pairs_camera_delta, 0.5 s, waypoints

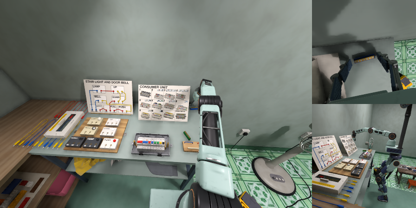R 366 30 987, 0 63 77, 100 -6 5, 87. Base. Camera 696, 0 -76 -65

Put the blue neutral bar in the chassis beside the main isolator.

position x=+0 y=+1 z=+1 rotation rx=+0.1 ry=+0.4 rz=+0.3 grip=-29 | base forward=+0 left=+0 turn_left=+0.0
